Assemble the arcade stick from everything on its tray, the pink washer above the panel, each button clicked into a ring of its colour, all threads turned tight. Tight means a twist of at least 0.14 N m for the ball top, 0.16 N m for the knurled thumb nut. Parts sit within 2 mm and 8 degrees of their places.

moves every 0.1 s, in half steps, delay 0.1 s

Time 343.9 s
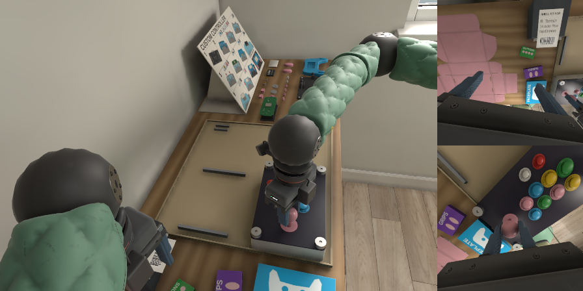C540 R528637348500600500576500565033e606595445 L465601293500600500553500585110e509566176

R504496501500606500500
R504496501500606500500
R503496499500580500500
R503496499500536500500
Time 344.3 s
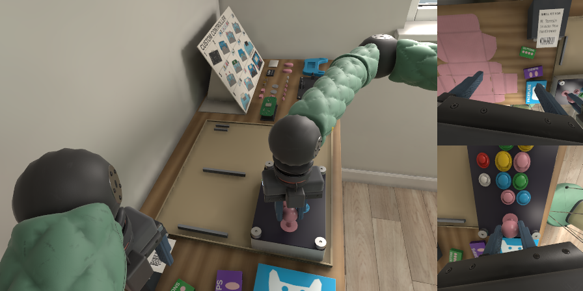C540 R528637348500600500600500490033e606596445 L465601293500600500553500585110e509566176

hold
hold
R503496502500478500512
R502496501500454500500
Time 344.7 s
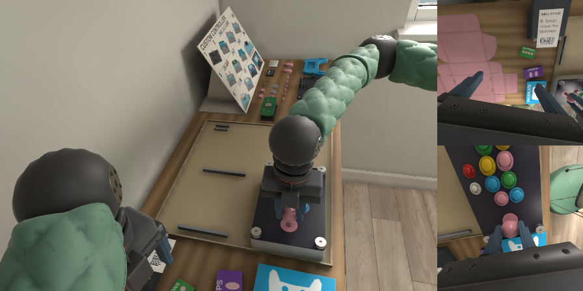C540 R528637348500600500597500475033e606596445 L465601293500600500553500585110e509566176

R503496499500426500500
R503496499500404500500
R502498501500396500500
R502498501500392500500
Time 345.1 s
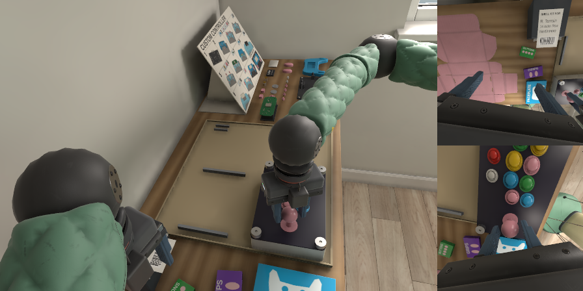C540 R528637348500600500596500527045e606596445 L465601293500600500553500585110e509566176

R503496499500392500500
R503496499500394500500e497494498
R503496499499392502500
R503496499499396502500
